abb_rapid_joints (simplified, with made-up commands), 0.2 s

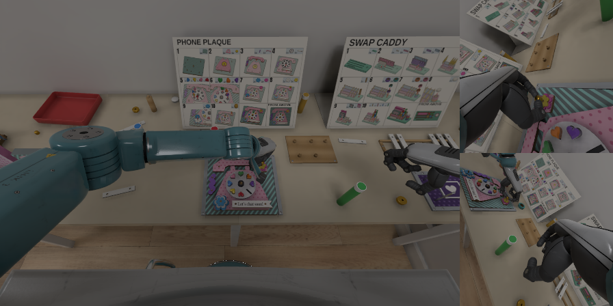R joints 41 106 -67 127 87 -21 -7, 337 -392 953, 1 0 -100, 86 50 0, 17, tips 17 24 107, 17 70 107, 6 44 74. L joints 64 6 -95 79 34 -47 46, 457 -100 814, 1 0 -100, -71 71 -1, 2, tips 17 -34 106, 18 -57 108, 6 -45 62. Torso joints 346. Base. Head 0 57. Camera 125 0 1388, 54 0 -84, 0 -100 0
T_ROB_R: MoveAbsJ [40.6,105.9,-66.5,127.4,86.7,-21.0,-7.5], v10, fine, tool0;
T_ROB_R: g_MoveTo 17.4;
T_ROB_R: Set_thumb [16.9,24.1,106.8];
T_ROB_R: Set_index [16.9,69.6,107.4];
T_ROB_R: Set_middle [6.5,43.6,74.2];
T_ROB_L: MoveAbsJ [64.2,5.7,-95.1,78.7,33.7,-47.4,45.8], v10, fine, tool0;
T_ROB_L: g_MoveTo 1.9;
T_ROB_L: Set_thumb [17.4,-34.3,106.0];
T_ROB_L: Set_index [18.4,-57.4,108.2];
T_ROB_L: Set_middle [6.3,-45.1,62.5];
Set_torso [345.6];
Set_base [0.0,0.0,0.0];
Set_head [0.0,57.2];

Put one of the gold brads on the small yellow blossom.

T_ROB_R: MoveAbsJ [40.6,105.9,-66.5,127.3,86.8,-21.0,-7.6], v10, fine, tool0;
T_ROB_R: g_MoveTo 17.7;
T_ROB_R: Set_thumb [16.9,24.3,106.8];
T_ROB_R: Set_index [16.8,69.7,107.3];
T_ROB_R: Set_middle [6.5,43.6,74.3];
T_ROB_L: MoveAbsJ [63.7,5.5,-95.2,77.9,33.3,-46.8,45.6], v30, fine, tool0;
T_ROB_L: g_MoveTo 0.1;
T_ROB_L: Set_thumb [18.8,-45.9,100.4];
T_ROB_L: Set_index [21.4,-44.5,100.3];
T_ROB_L: Set_middle [6.3,-45.1,62.4];
Set_base [0.0,0.2,0.0];
